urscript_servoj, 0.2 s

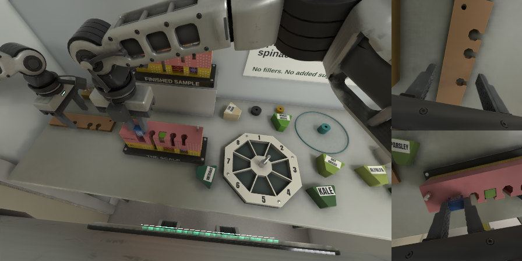R joints 97 -19 -105 74 -78 75 94, 338 174 127, 0 0 -100, -5 -100 0, 24. L joints 91 71 -116 91 90 -65 -72, 417 425 39, 0 0 -100, -100 4 0, 67. Torso joints 421. Base. Head 5 57. Camera 110 6 481, 54 5 -84, 9 -100 0
servoj([1.6995, -0.3343, -1.8343, 1.2963, -1.3663, 1.3114, 1.6377]) # right
rq_move(200) # right
servoj([1.5917, 1.2390, -2.0224, 1.5966, 1.5651, -1.1342, -1.2531]) # left
rq_move(100) # left
set_torso([0.421])
set_base([0.000, 0.000, 0.0000])
set_head([0.0876, 0.9963])

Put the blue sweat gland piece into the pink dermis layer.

servoj([1.6880, -0.3370, -1.8449, 1.2937, -1.3744, 1.3020, 1.6383]) # right
rq_move(253) # right
